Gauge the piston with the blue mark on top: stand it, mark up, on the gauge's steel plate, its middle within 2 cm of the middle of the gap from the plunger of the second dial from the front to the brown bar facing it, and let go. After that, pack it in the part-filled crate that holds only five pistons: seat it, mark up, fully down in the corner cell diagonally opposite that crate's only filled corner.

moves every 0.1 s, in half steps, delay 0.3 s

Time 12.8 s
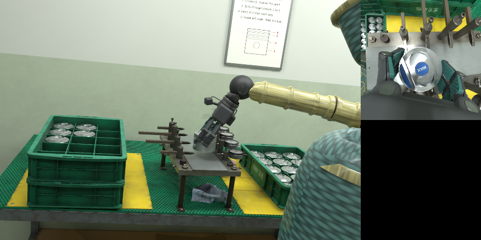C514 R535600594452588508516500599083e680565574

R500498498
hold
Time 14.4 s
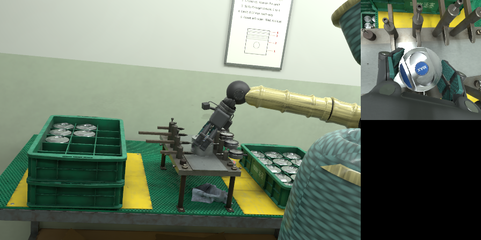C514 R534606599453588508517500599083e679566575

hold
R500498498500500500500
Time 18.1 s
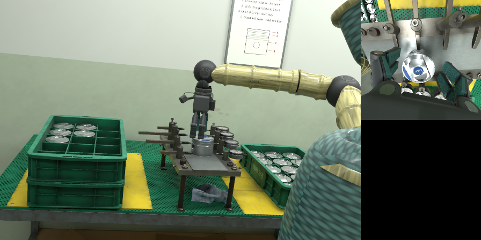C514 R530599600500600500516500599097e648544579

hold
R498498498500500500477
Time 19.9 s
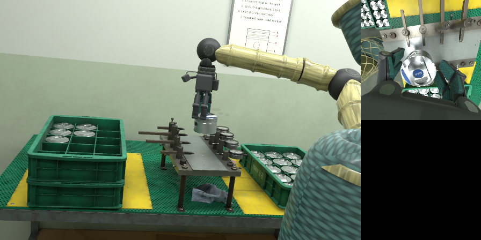C514 R529576594500600500523501597083e646535576

R404506451500510500500
R406504449500510500500
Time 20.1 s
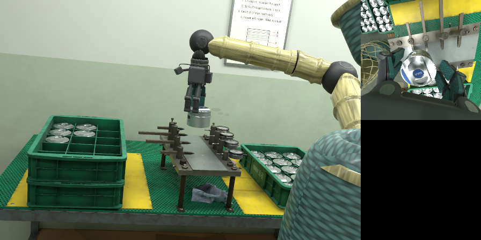C514 R518571588500600500528500596083e634528574

R406504449500510502500
R406504451500510502500
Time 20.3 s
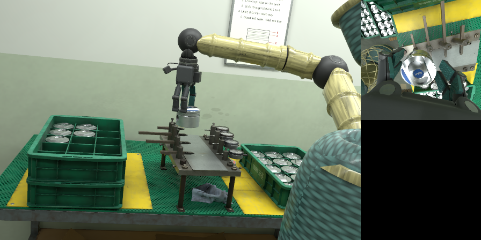C514 R508572583500600500532500595083e624525573

R406506451502510500500
R404506451502510500500e408494477
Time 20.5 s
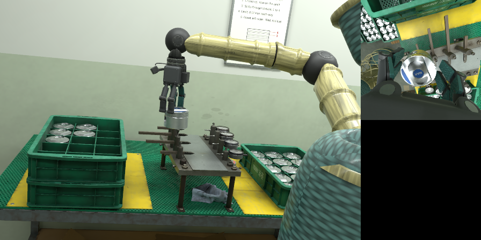C514 R500572579501600500535500594083e619524572

R404504451500510502500e410498475
R406506451500510502500
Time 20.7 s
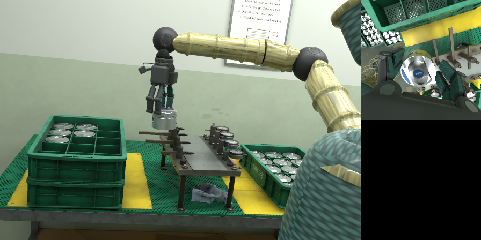C514 R490573574500600500539500592083e609522569

R408508451500510502500
R414516453500510500500
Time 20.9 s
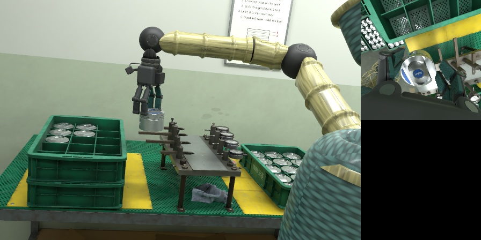C514 R479574569501600500542499591083e599521567

R422526461502512500500
R442542471502512502500
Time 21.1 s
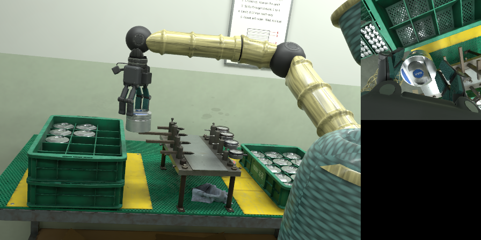C514 R469574563500600500546500589083e589520563

R464550482500512502500
R484542492
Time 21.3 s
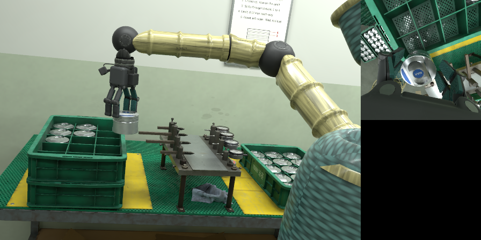C514 R457577557501600500550500587083e575521557

R494528498500504500500
R500512500500504500500
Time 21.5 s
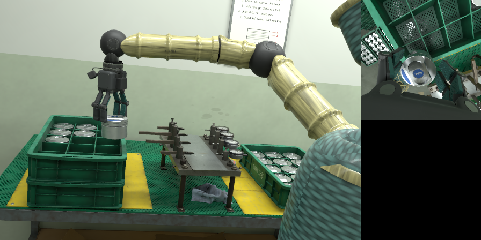C514 R451582554500600500554500584083e571523556

R500502500
hold
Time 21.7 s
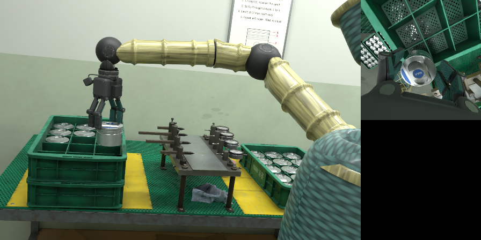C514 R450586554500600500556500583083e570524556

hold
R500498498
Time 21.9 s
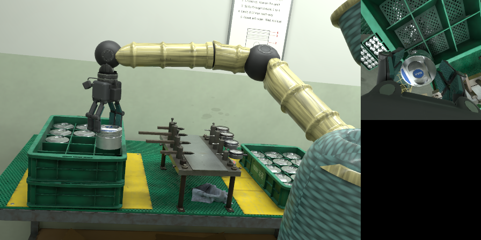C514 R450588554500600500557500582083e570524557

R502498498
hold
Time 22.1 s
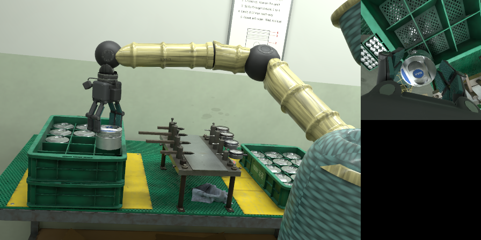C514 R450588554500600500557500582083e570524557

hold
hold
hold
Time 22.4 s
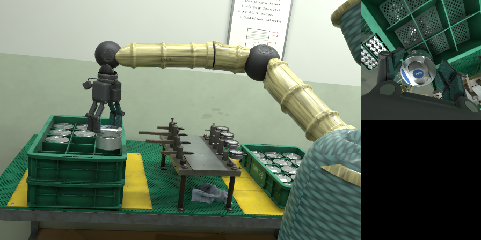C514 R450588554500600500557500582083e570524557

R500508498
R500520496
R500526496
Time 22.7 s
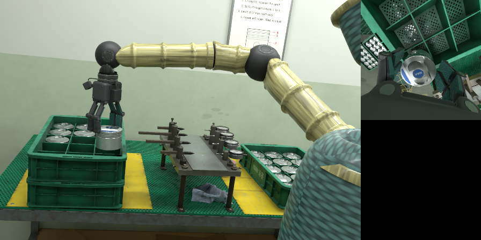C514 R450588554500600500557500582083e570524557

R502524496
R504522496
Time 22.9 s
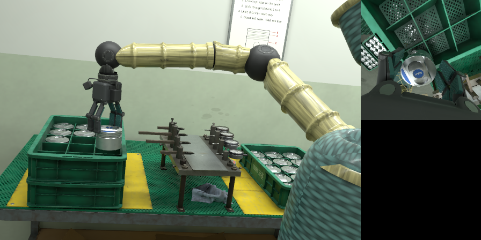C514 R450589554500600500557500582083e570525557

R506520496
R504518498
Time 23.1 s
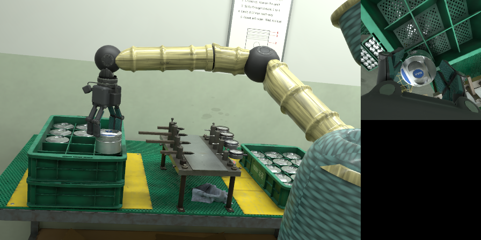C514 R450592553500600500557500582083e570526557

R502518498
R500518498
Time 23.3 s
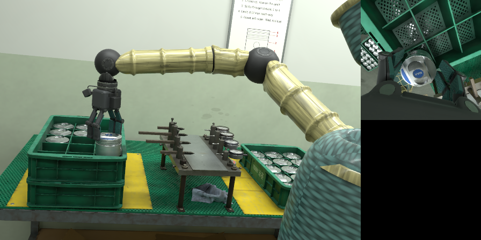C514 R450595553500600500557500582083e570527558

R498520500
R498522500
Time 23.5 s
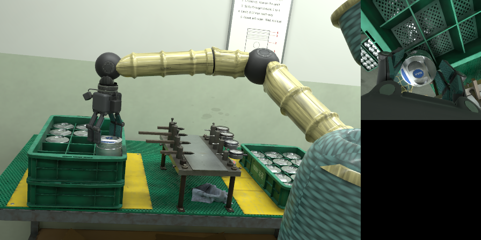C514 R451597553500600500557500582083e570527559

R498526500
R500528500
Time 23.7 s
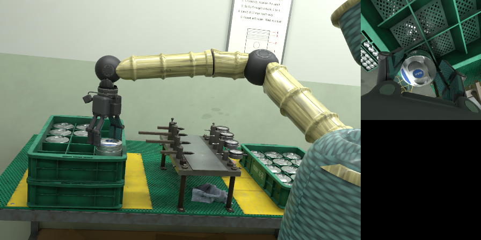C514 R451599553500600500557500582083e570528559

R500528500
R500524500
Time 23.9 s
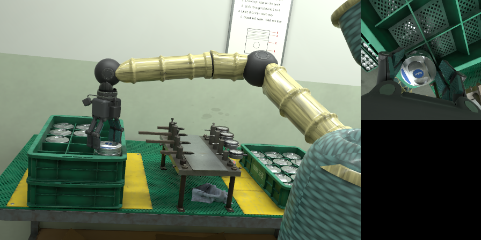C514 R450603553500600500557500582083e569530559

R500520498
R500514498
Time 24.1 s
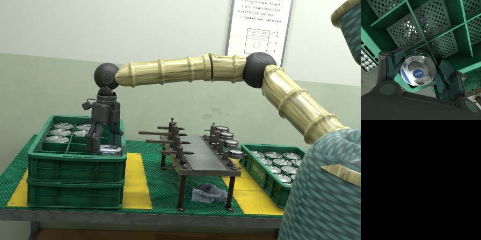C514 R450607553500600500557500582083e569531560

R500508500
hold
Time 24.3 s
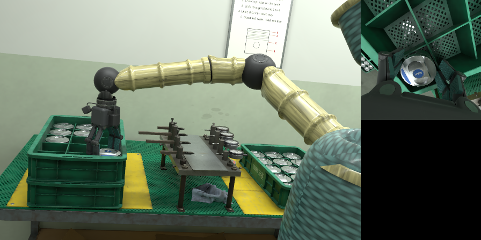C514 R450609553500600500557500582083e568532560

hold
R502498498
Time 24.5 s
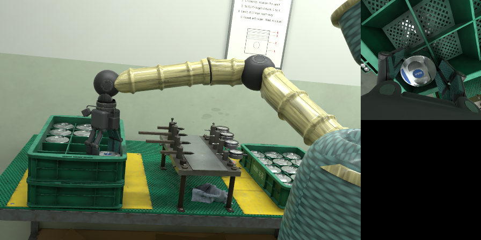C514 R450611553500600500557500582083e568533560

hold
R500500498500500500510
